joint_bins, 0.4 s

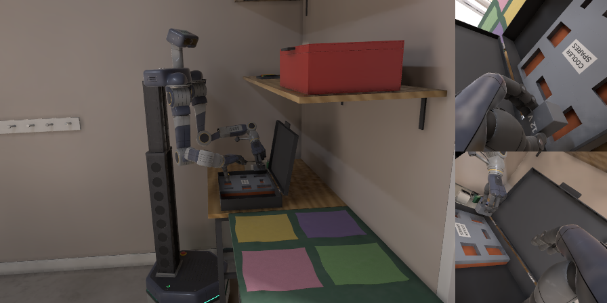R joints 57 9 1 89 70 -115 -92, 354 -302 202, 29 44 -85, 47 70 53, 96, tips 15 -12 123, 21 106 124, 4 106 125, -13 107 122, -28 104 102. L joints -49 19 67 87 21 -87 -101, 460 118 110, 22 4 -98, -18 98 -1, 27, tips 15 -24 124, 23 -66 126, 7 -67 125, -10 -43 56, -22 -42 51. Torso joints 740. Base. Camera 544 -1938 721, -13 96 -25, 99 12 -4

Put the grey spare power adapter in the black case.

128 128 128 128 128 128 128 255 128 128 128 128 128 128 128 128 128 128 128 128 128 128 128 125 127 133 109 129 146 118 33 128 128 128 128 128 128 128 128 128 128 128 128 128 128 128 128 128 128 128
